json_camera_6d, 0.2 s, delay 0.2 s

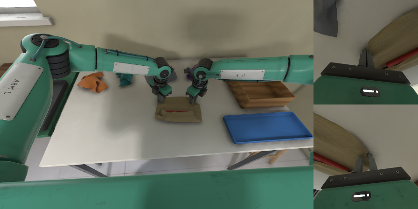R 197 -21 713, 0 60 80, 74 -54 40, 18. L 18 -28 719, 0 60 80, 68 59 -44, 2. Head -3 53. Camera 571, 0 -60 -80
{"right": {"position": [0.197, -0.021, 0.713], "rotation": [-0.676, -0.589, 0.443, 0.737, -0.542, 0.405], "gripper": 0.018}, "left": {"position": [0.018, -0.028, 0.719], "rotation": [0.732, -0.543, 0.412, 0.682, 0.585, -0.439], "gripper": 0.002}, "head": [-0.050, 0.923]}

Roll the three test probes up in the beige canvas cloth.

{"right": {"position": [0.196, -0.016, 0.716], "rotation": [-0.676, -0.587, 0.445, 0.737, -0.539, 0.408], "gripper": 0.010}, "left": {"position": [0.018, -0.029, 0.719], "rotation": [0.733, -0.542, 0.411, 0.681, 0.585, -0.441], "gripper": 0.004}, "head": [-0.049, 0.923]}
